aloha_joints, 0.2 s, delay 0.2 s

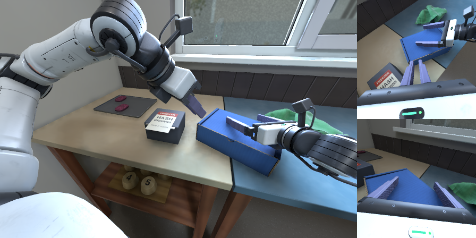R joints 86 31 -87 103 -148 34 60, 618 64 94, 70 65 -30, 68 -73 -1, 123. L joints 125 64 -86 131 -87 78 51, 439 182 173, 63 -24 -74, -35 -94 0, 16. Torso joints 278. Base. Head 34 33. Camera 143 50 350, 69 48 -54, 57 -82 0
[2.181, 1.115, -1.506, 2.282, -1.517, 1.365, 0.883, 0.13, 1.502, 0.538, -1.525, 1.793, -2.588, 0.595, 1.043, 0.96, 0.278, 0.000, 0.000, 0.000, 0.601, 0.570]

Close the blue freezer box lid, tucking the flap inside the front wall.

[2.181, 1.113, -1.507, 2.281, -1.519, 1.365, 0.884, 0.13, 1.551, 0.536, -1.546, 1.805, -2.546, 0.619, 1.059, 0.65, 0.278, 0.000, 0.000, 0.000, 0.600, 0.570]
